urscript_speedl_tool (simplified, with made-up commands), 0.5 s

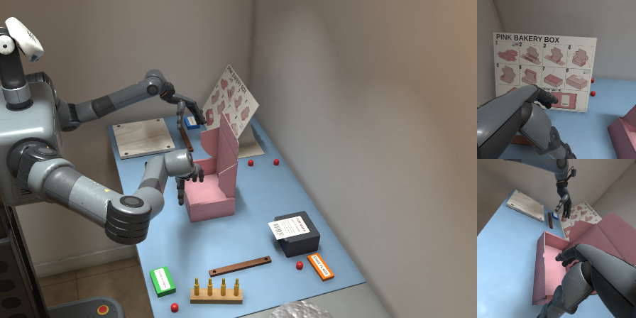R -128 1062 1230, 1 100 1, 19 -1 98, 96, tips 17 -13 122, 29 106 123, 6 107 125, -18 107 121. L -143 1072 1636, 28 81 -52, -75 -16 -64, 96, tips 17 10 123, 29 -103 125, 6 -103 124, -18 -103 121. Base. Camera 2059, 2 60 80, 100 -4 0

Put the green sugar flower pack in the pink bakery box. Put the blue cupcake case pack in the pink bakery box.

right: speedl(in_tool([0.000, -0.221, 0.002, 0.00, 0.00, -0.44]), a=5)
right: rq_move(0)
right: set_thumb([0.000, 0.000, 0.000])
right: set_index([0.000, 0.000, 0.000])
right: set_middle([0.000, 0.000, 0.000])
right: set_ring([0.000, 0.000, 0.000])
left: speedl(in_tool([-0.060, -0.059, -0.042, 0.31, -0.23, -0.59]), a=5)
left: rq_move(0)
left: set_thumb([0.000, 0.000, 0.000])
left: set_index([0.000, 0.000, 0.000])
left: set_middle([0.000, 0.000, 0.000])
left: set_ring([0.000, 0.000, 0.000])
set_base([0.000, 0.000, 0.000])
